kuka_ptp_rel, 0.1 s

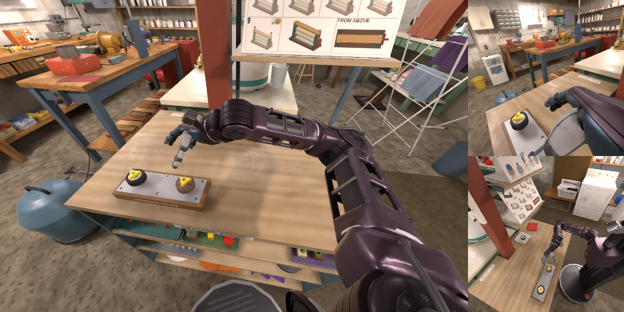R joints 81 40 -67 123 65 -59 93, 456 52 993, -13 71 -69, 99 17 0, 81, tips 13 -8 104, 20 86 105, 5 87 105, -8 34 56, -18 33 51. Torso joints 543. Base. Head -15 44. Camera 130 -24 1267, 69 -19 -70, -27 -96 0

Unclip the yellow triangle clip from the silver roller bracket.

PTP_REL {A1 1.09, A2 -0.83, A3 -0.96, A4 -1.07, A5 1.37, A6 -1.19, A7 -2.98}
GRIP(58.6)
SET_thumb({thumb_x 0.0, thumb_y 3.2, thumb_z 0.6})
SET_index({index_x 0.0, index_y -1.4, index_z -0.1})
SET_middle({middle_x 0.0, middle_y -2.5, middle_z 0.1})
